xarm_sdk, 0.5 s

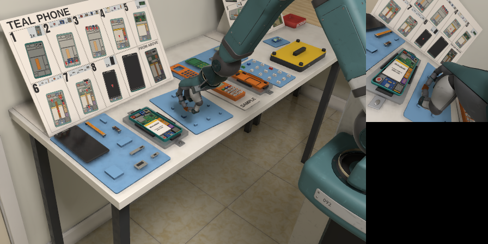R 13 -532 861, 3 0 -100, -16 -99 0, 5, tips 18 32 107, 19 60 108, 6 45 64. Base. Camera 746 111 1507, -61 -54 -58, -70 71 7
arm.set_servo_cartesian([13.1, -531.6, 860.7, -180.0, -1.9, -9.3])
arm.set_gripper_position(44)
arm.move_thumb(17.6, 32.4, 106.5)
arm.move_index(18.6, 60.1, 107.8)
arm.move_middle(6.5, 44.6, 64.2)
base.move(0.0, 0.0, 0.0)

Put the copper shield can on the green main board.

arm.set_servo_cartesian([55.6, -602.7, 845.6, -180.2, 1.4, -0.1])
arm.set_gripper_position(0)
arm.move_thumb(17.7, 36.2, 104.6)
arm.move_index(19.1, 56.5, 106.2)
arm.move_middle(6.5, 44.6, 64.1)
base.move(-0.1, 0.0, -0.1)
